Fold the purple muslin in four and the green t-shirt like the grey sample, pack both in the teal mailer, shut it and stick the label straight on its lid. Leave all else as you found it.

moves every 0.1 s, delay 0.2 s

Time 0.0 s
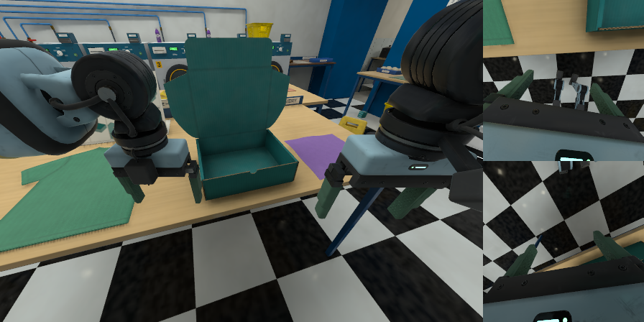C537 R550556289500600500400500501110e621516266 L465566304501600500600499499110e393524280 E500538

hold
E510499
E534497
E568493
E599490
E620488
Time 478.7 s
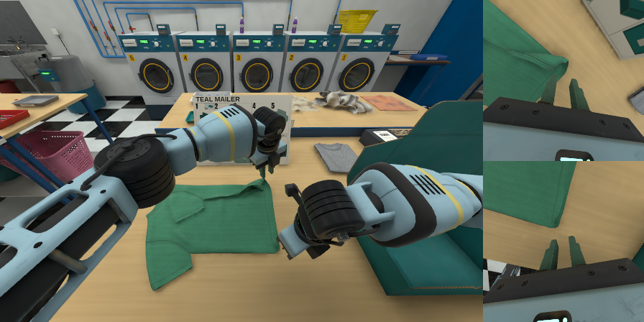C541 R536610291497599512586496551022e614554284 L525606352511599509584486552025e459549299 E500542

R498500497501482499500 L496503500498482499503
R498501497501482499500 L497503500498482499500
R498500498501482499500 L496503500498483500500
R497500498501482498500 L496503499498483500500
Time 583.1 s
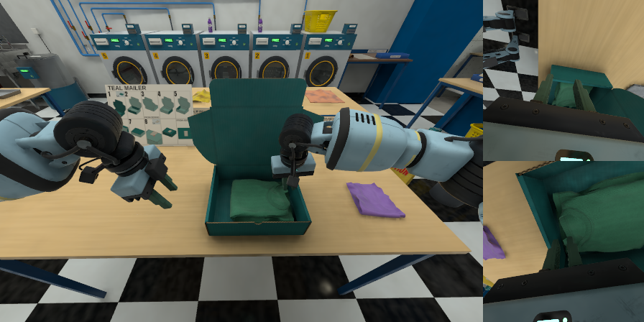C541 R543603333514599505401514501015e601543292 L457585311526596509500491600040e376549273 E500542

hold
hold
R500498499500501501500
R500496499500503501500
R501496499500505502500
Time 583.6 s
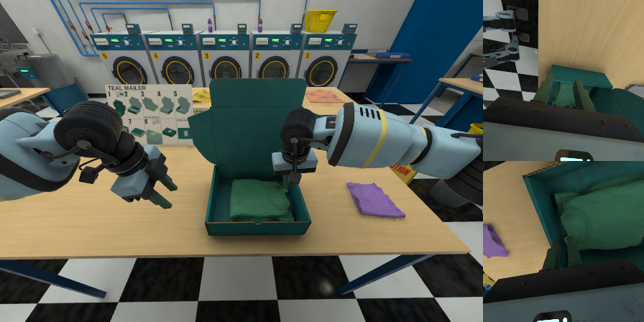C541 R543601333514599505401514501015e601543292 L457585311526596509500491600040e376549273 E500542

R501496499500505502503
R501495498501505502500e504495498
R501494498501506502500
R501494498500507503500
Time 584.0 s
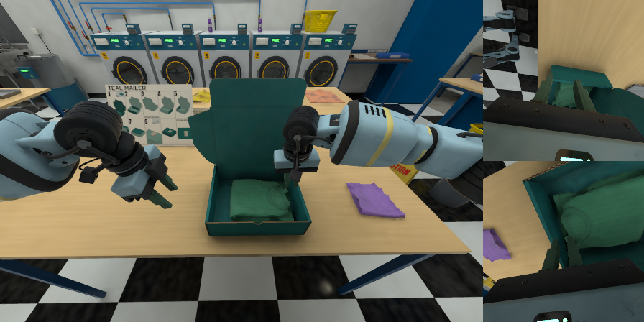C541 R543600333511599504401511507018e603542291 L457585311526596509500491600040e376549273 E500542

R501494498500507503503
R502494498501507503500
R502494498501508503500
R502493497500509503500
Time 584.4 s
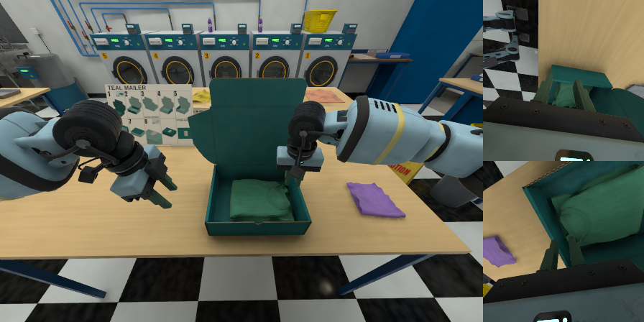C541 R544597332508600504402507516021e605540290 L457585311526596509500491600040e376549273 E500542

R502493497500510504504
R502493496501511504500
R502494496501511505500
R503494496501511505500
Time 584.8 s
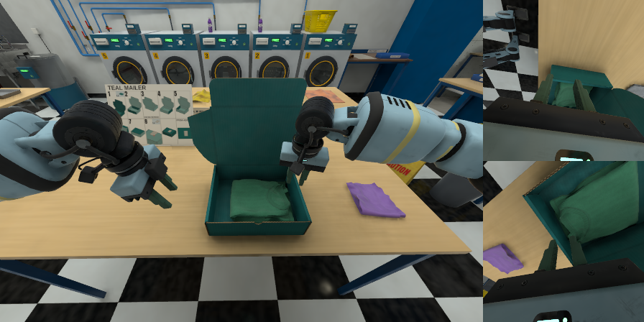C541 R545594331504600505405502530025e608540288 L457585311526596509500491600040e376549273 E500542

R503495495501512505504
R503495494500514505500
R503496494498515506503
R503497494498517506500
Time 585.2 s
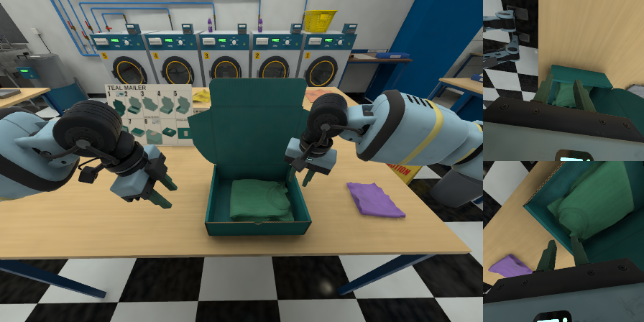C541 R546591328497600507412494548029e613540285 L457585311526596509500491600040e376549273 E500542

R503497493498517506500
R503497493498517506500
R503497493497517506504e511500491
R503497492497517506500e510498491
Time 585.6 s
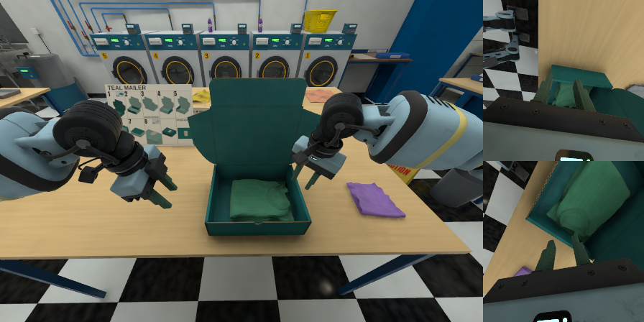C541 R547590325489599506428488568032e618541281 L457585311526596509500491600040e376549273 E500542

R503497493498516506500
R503498493498515506500
R503498493498515506504
R502498493498514505500
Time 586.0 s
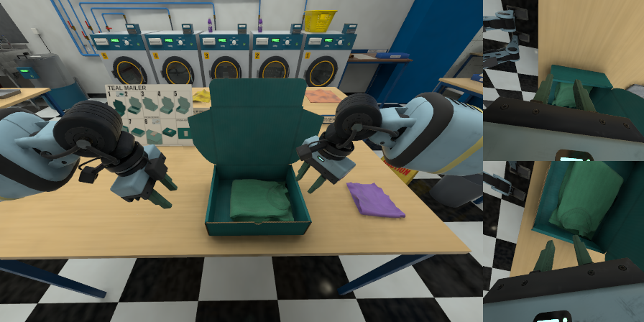C541 R548589323483598506446485583036e621541278 L457585311526596509500491600040e376549273 E500542

R502499493498513504500
R502499493498512504500
R503499494498511504503
R502499495499510504500
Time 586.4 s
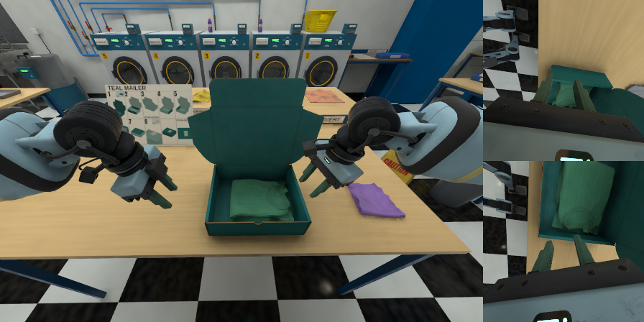C541 R549588320477597508466484593040e626542274 L457585311526596509500491600040e376549273 E500542

R502499495499509504500
R502499495499508503500
R502500496499508503500
R501500496499507503500
